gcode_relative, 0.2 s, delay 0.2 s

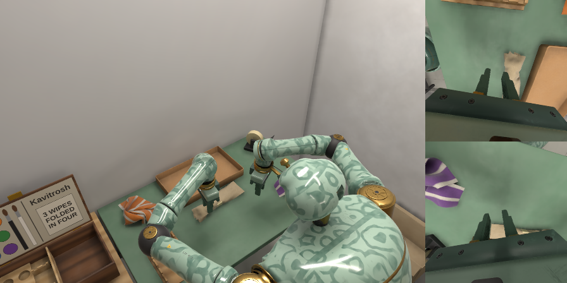R 486 -132 97, 5 1 -100, -42 91 -1, 27. L 533 82 106, 0 -1 -100, 99 -15 0, 26. Base. Camera -163 510 1087, 64 -43 -64, -58 -81 -4

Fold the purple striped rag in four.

T1 G91 G1 X0.0 Y0.3 Z0.0
T2 G91 G1 X0.0 Y0.3 Z-0.1
M100 (base) 0.0 -16.2 0.0
